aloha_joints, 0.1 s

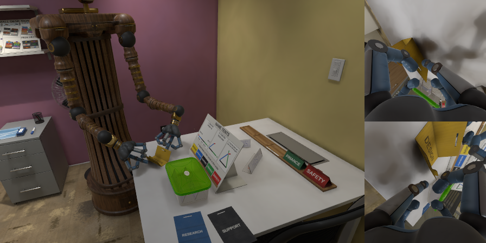R joints -26 -2 25 92 42 -57 -27, 678 -84 56, 55 55 -63, 74 4 67, 15, tips 0 0 179, 34 0 132, 0 34 132, -34 0 132. L joints 4 9 -2 84 38 -85 -64, 654 93 43, 16 -61 -78, -44 66 -61, 14, tips 0 0 179, 34 0 132, 0 -34 132, -34 0 132. Torso joints 452. Base. Camera 1653 -617 814, -68 60 -42, 67 74 -5
[0.078, 0.162, -0.039, 1.460, 0.671, -1.475, -1.115, 0.07, 0.000, 0.000, 0.179, 0.034, 0.000, 0.132, 0.000, -0.034, 0.132, -0.034, 0.000, 0.132, -0.461, -0.034, 0.443, 1.613, 0.725, -0.986, -0.470, 0.07, 0.000, 0.000, 0.179, 0.034, 0.000, 0.132, 0.000, 0.034, 0.132, -0.034, 0.000, 0.132, 0.452, 0.000, 0.000, 0.000]

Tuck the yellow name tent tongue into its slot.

[0.073, 0.155, -0.036, 1.468, 0.670, -1.464, -1.066, 0.07, 0.000, 0.000, 0.179, 0.034, 0.000, 0.132, 0.000, -0.034, 0.132, -0.034, 0.000, 0.133, -0.447, 0.000, 0.459, 1.581, 0.752, -1.059, -0.620, 0.08, 0.000, 0.000, 0.179, 0.035, 0.000, 0.132, 0.000, 0.034, 0.132, -0.034, 0.000, 0.132, 0.452, 0.000, 0.000, 0.000]
